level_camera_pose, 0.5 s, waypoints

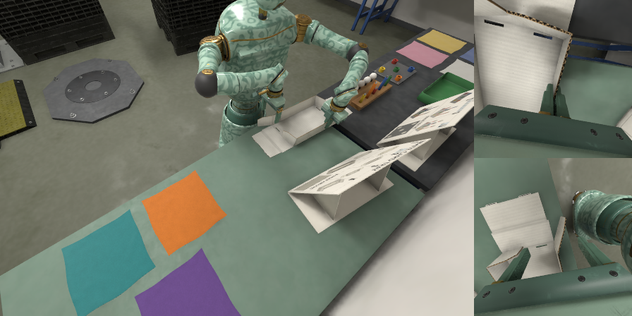R 162 727 757, 0 100 0, -53 0 85, 94. L 445 780 735, -3 100 4, 53 5 -84, 2. Base. Camera 818, 0 82 57, 100 0 0
R540682439500600500447500585094 L611695434497600504553505416002 B500500500

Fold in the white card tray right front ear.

R541690439500600501447499585094 L611697434497600505553505416000
